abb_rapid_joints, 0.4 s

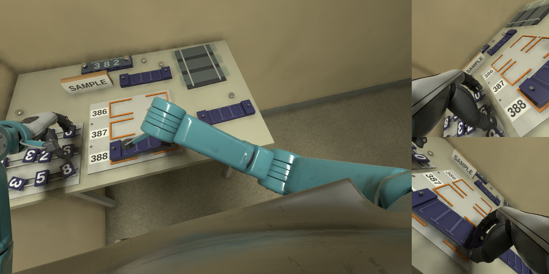R joints 33 -1 -54 104 -7 -99 53, 433 28 60, -7 2 -100, 100 0 -7, 52, tips 15 13 125, 21 79 126, 4 80 125. L joints 13 25 -2 126 21 -91 16, 456 289 98, 0 0 -100, -100 0 0, 70, tips 15 -4 124, 21 -89 125, 4 -89 125. Torso joints 300. Base. Camera 134 -16 556, 46 -12 -88, -25 -97 0
T_ROB_R: MoveAbsJ [32.8,-0.7,-53.9,103.9,-6.5,-99.0,52.9], vmax, fine, tool0;
T_ROB_R: g_MoveTo 52.0;
T_ROB_R: Set_thumb [14.8,12.5,124.6];
T_ROB_R: Set_index [20.9,79.3,125.7];
T_ROB_R: Set_middle [4.0,79.7,125.1];
T_ROB_L: MoveAbsJ [12.7,25.4,-1.5,125.5,20.5,-90.5,15.6], vmax, fine, tool0;
T_ROB_L: g_MoveTo 70.1;
T_ROB_L: Set_thumb [15.0,-4.1,124.4];
T_ROB_L: Set_index [21.1,-88.9,125.1];
T_ROB_L: Set_middle [4.0,-89.5,125.3];
Set_torso [299.9];
Set_base [0.0,0.0,0.0];

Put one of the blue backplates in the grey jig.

T_ROB_R: MoveAbsJ [29.7,1.4,-52.8,103.1,-5.7,-92.6,54.2], vmax, fine, tool0;
T_ROB_R: g_MoveTo 37.1;
T_ROB_R: Set_thumb [16.9,42.2,118.2];
T_ROB_R: Set_index [20.6,58.8,121.6];
T_ROB_R: Set_middle [4.6,68.7,123.0];
T_ROB_L: g_MoveTo 69.7;
T_ROB_L: Set_thumb [15.2,-4.4,124.0];
T_ROB_L: Set_index [21.0,-89.0,125.0];
T_ROB_L: Set_middle [4.2,-90.1,125.3];
Set_base [0.0,-0.1,0.0];
